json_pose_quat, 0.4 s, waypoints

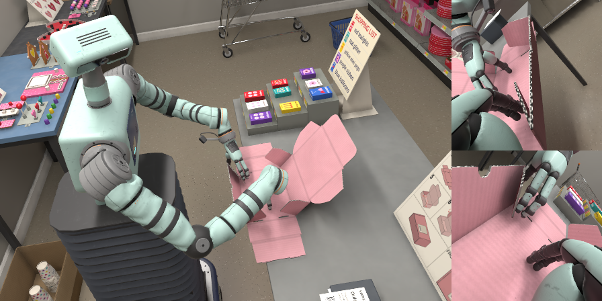R 474 -50 813, 1 2 -100, 4 100 2, 81, tips 13 -6 103, 18 89 104, 3 90 105. L 386 92 830, 1 0 -100, -47 88 0, 81, tips 13 11 103, 17 -89 104, 3 -90 105. Base. Camera 349 -1020 1832, 1 78 -63, 99 -11 -12
{"right": {"position": [0.474, -0.050, 0.813], "rotation": [0.003, 0.019, 1.000, 0.009], "gripper": 0.081, "thumb": [0.013, -0.006, 0.103], "index": [0.018, 0.089, 0.104], "middle": [0.003, 0.090, 0.105]}, "left": {"position": [0.386, 0.092, 0.830], "rotation": [0.003, -0.241, 0.971, 0.000], "gripper": 0.081, "thumb": [0.013, 0.011, 0.103], "index": [0.017, -0.089, 0.104], "middle": [0.003, -0.090, 0.105]}, "base": [0.000, 0.000, 0.000]}

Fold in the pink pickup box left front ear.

{"right": {"position": [0.473, -0.051, 0.804], "rotation": [-0.002, 0.018, 1.000, -0.005], "thumb": [0.013, -0.005, 0.104], "middle": [0.004, 0.089, 0.106]}, "left": {"position": [0.413, 0.147, 0.836], "rotation": [0.002, -0.240, 0.971, 0.000], "thumb": [0.013, 0.011, 0.104], "index": [0.018, -0.088, 0.103], "middle": [0.003, -0.091, 0.106]}}
